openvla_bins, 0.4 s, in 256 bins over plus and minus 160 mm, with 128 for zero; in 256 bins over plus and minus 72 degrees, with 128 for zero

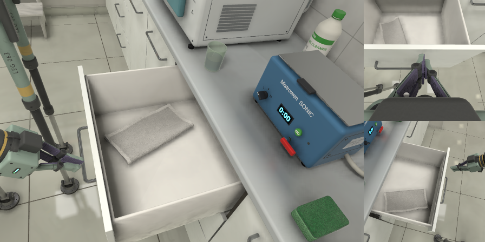R -251 101 567, 53 35 77, 34 74 -57, 0. Camera 1380, 14 -65 -75

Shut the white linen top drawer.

125 162 163 133 138 119 0
